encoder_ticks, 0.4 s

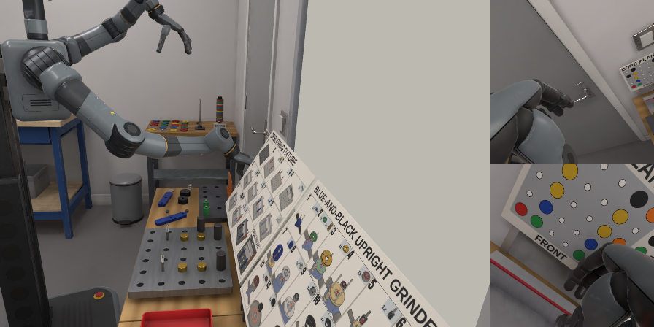R joints 36 34 -43 68 9 -53 64, 725 -278 914, 12 -6 -99, 94 -31 14, 31, tips 17 23 124, 26 70 125, 6 70 125, -13 40 67. L joints 101 57 -54 96 -100 99 -121, 512 33 1384, 0 0 -100, -100 0 0, 96, tips 17 13 122, 29 -106 123, 6 -107 125, -18 -107 121. Torso joints 779. Base. Camera 159 -1385 1412, 41 85 -32, 91 -42 4
2455,2432,1562,2816,2152,1447,2771,31,17,23,124,26,70,125,6,70,125,-13,40,67,3196,2696,1437,3144,906,3173,675,96,17,13,122,29,-106,123,6,-107,125,-18,-107,121,779,0,0,2048

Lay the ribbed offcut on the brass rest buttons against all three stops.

2498,2380,1543,2695,2139,1514,2777,31,17,22,124,26,70,125,6,70,125,-13,40,66,3196,2696,1437,3144,907,3173,675,96,17,13,122,29,-106,123,6,-107,125,-18,-107,121,779,0,0,2048
